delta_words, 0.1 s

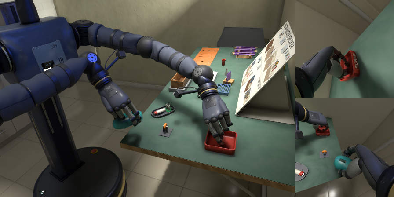R -91 401 605, 27 95 15, 49 0 -87, 49, tips 16 15 124, 25 77 125, 7 79 125, -10 43 56, -22 42 51. L 187 466 538, 34 88 -33, 26 24 93, 15, tips 15 -26 124, 15 -67 125, 7 -44 65, -10 -41 58, -22 -41 53. Camera 491, -5 49 87, 100 9 0

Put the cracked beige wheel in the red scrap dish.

R right 0 close 15t504550480i497474493m499474492r500499500l500500500 L right 0t500501500i500501500m500500500r500500500l500500500
